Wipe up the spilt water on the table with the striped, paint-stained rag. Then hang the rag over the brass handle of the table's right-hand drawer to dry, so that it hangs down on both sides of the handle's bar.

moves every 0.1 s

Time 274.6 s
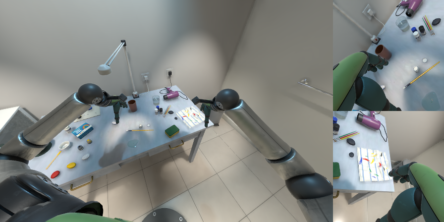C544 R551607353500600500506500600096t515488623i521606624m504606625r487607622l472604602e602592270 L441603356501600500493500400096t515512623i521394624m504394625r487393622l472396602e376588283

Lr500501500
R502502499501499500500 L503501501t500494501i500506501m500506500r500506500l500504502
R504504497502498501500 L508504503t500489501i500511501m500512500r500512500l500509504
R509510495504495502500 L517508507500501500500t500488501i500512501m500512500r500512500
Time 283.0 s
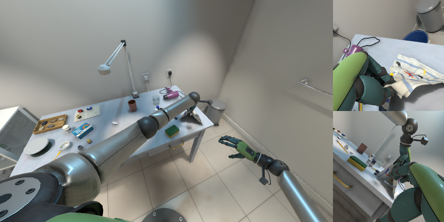C544 R588653331452574546446433551096t515488623i521606624m504606625r487607622l472604602e612617219 L548640405500600501479500402000t514462624i522452625m505453626r488453622l472451609e479592322

L497449503500499500500
L495450499500498500500
L491450495e485488511
L485456488499498500500
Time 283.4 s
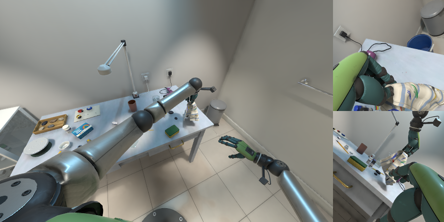C544 R588653331452574546446433551096t515488623i521606624m504606625r487607622l472604602e612617219 L545618403500600501481501402000t514462624i522452625m505453626r488453622l472451609e475587327

L476463480
L469475474500498500500
L464486470500498500500
L461492467499498500500
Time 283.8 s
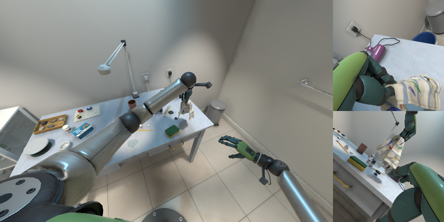C544 R588653331452574546446433551096t515488623i521606624m504606625r487607622l472604602e612617219 L531608391500600501484501401000t514462624i522452625m505453626r488453622l472451609e460591328

L461496467499498500500
L461497467499498500500e460514493
L461497466499498500500e461511492
L464496468e465509491
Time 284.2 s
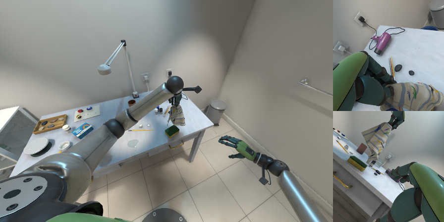C544 R588653331452574546446433551096t515488623i521606624m504606625r487607622l472604602e612617219 L515606377500600501487501401000t514462624i522452625m505453626r488453622l472451609e442598325

L469497472499499501500e471507491
L475498479
L484500486499499500500
L491500492
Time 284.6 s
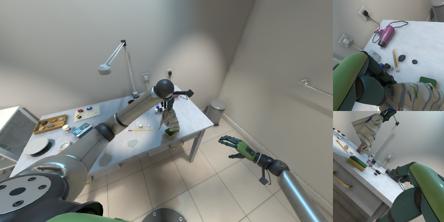C544 R588653331452574546446433551096t515488623i521606624m504606625r487607622l472604602e612617219 L505605368500600501488501401000t514462624i522452625m505453626r488453622l472451609e432600322

hold
hold
hold
hold
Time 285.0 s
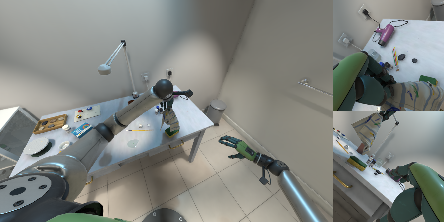C544 R588653331452574546446433551096t515488623i521606624m504606625r487607622l472604602e612617219 L505605368500600500488500401000t514462624i522452625m505453626r488453622l472451609e431601321

hold
hold
hold
L494502499
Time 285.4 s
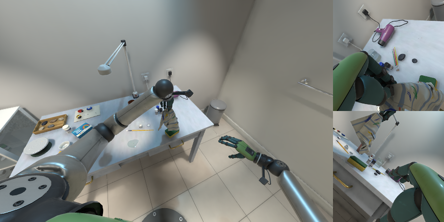C544 R588653331452574546446433551096t515488623i521606624m504606625r487607622l472604602e612617219 L505605368500600500488500401000t514462624i522452625m505453626r488453622l472451609e431601321

L487504497
L477507495
L467510493
L458513492
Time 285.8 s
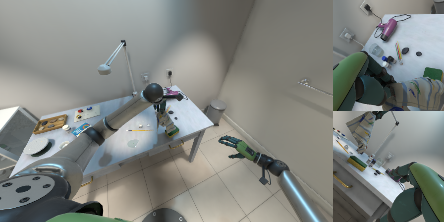C544 R588653331452574546446433551096t515488623i521606624m504606625r487607622l472604602e612617219 L493609365500600500488500401000t514462624i522452625m505453626r488453622l472451609e421602317

L453514491
L450515490
L450515489e445487468
L449517489
